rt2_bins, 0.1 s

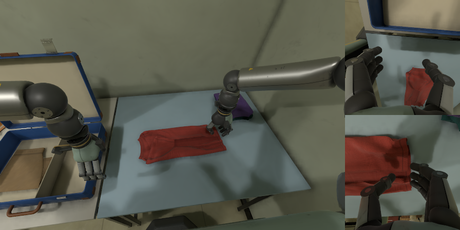R 530 -286 814, -1 -3 -100, 5 -100 3, 32, tips 0 -25 145, 23 25 146, 0 24 146, -23 25 146. L 391 232 904, -2 0 -100, 100 0 -2, 91, tips 0 56 145, 23 -53 147, 0 -54 147, -23 -54 147. Base. Head -7 49. Camera 133 -9 1431, 65 -8 -75, -12 -99 0

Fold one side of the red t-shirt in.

0 128 128 125 128 128 128 199 128 123 130 128 129 128 128 128 128 128 130 129 126 131 130 128 128 128 70 128 128 128 128 128 128 128 128 128 128 128 128 128 128 128 128 128
